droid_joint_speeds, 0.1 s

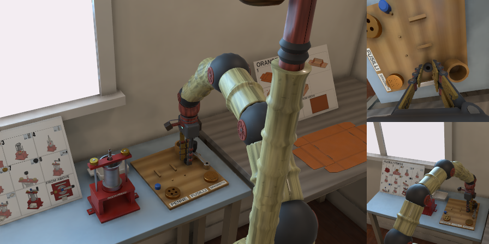R joints 26 47 26 60 -1 46 84, 682 -320 42, -1 -1 -100, 94 -35 0, 26. Torso joints 272. Camera -304 641 1118, 61 -57 -55, -67 -74 3

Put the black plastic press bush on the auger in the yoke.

[0.00, -0.08, 0.00, 0.06, 0.00, 0.02, 0.00, 1.00, 0.000]
